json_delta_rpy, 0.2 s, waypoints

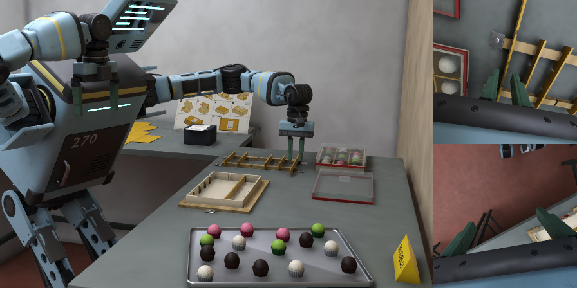R 319 -175 245, 0 0 -100, 0 100 0, 110. L 588 437 36, 0 0 -100, -94 -35 0, 22. Base. Camera 1393 -1108 458, -58 79 -22, 81 59 1

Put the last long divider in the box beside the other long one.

{"right": {"position": {"x": 0.2, "y": -0.1, "z": 0.0}}, "left": {"position": {"x": 0.0, "y": 0.0, "z": -10.0}}}
